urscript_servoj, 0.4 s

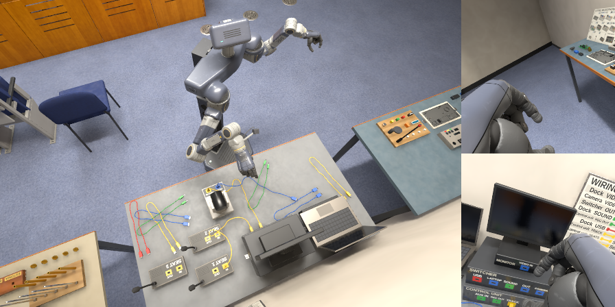R joints 86 65 -44 121 42 -95 56, 424 -465 417, 47 -2 -88, 57 -76 32, 19, tips 15 23 125, 15 70 126, 6 44 74, -10 40 66, -21 39 60. L joints 83 63 -35 121 42 -100 46, 410 468 430, 47 3 -88, -61 -72 -34, 19, tips 15 -23 124, 15 -71 126, 6 -44 74, -10 -40 66, -21 -39 60. Torso joints 663. Base. Camera 503 -872 1477, -20 38 -90, 89 46 0
servoj([1.5036, 1.1387, -0.7695, 2.1052, 0.7336, -1.6593, 0.9696]) # right
rq_move(205) # right
set_thumb([0.015, 0.023, 0.125]) # right
set_index([0.015, 0.070, 0.126]) # right
set_middle([0.006, 0.044, 0.074]) # right
set_ring([-0.010, 0.040, 0.066]) # right
set_little([-0.021, 0.039, 0.060]) # right
servoj([1.4465, 1.0920, -0.6129, 2.1120, 0.7406, -1.7395, 0.8110]) # left
rq_move(204) # left
set_thumb([0.015, -0.023, 0.124]) # left
set_index([0.015, -0.071, 0.126]) # left
set_middle([0.006, -0.044, 0.074]) # left
set_ring([-0.010, -0.040, 0.066]) # left
set_little([-0.021, -0.039, 0.060]) # left
set_torso([0.663])
set_base([0.000, 0.000, 0.0000])

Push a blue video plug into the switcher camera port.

servoj([1.3528, 0.9600, -1.0114, 2.0569, 0.3663, -1.6067, 1.2587]) # right
rq_move(202) # right
set_thumb([0.015, 0.022, 0.125]) # right
set_index([0.015, 0.071, 0.126]) # right
set_ring([-0.010, 0.041, 0.066]) # right
servoj([1.4469, 1.0932, -0.6114, 2.1121, 0.7424, -1.7406, 0.8111]) # left
set_thumb([0.015, -0.024, 0.124]) # left
set_index([0.015, -0.070, 0.126]) # left
set_ring([-0.010, -0.041, 0.066]) # left
set_little([-0.021, -0.039, 0.059]) # left
set_base([0.000, 0.000, -0.0003])
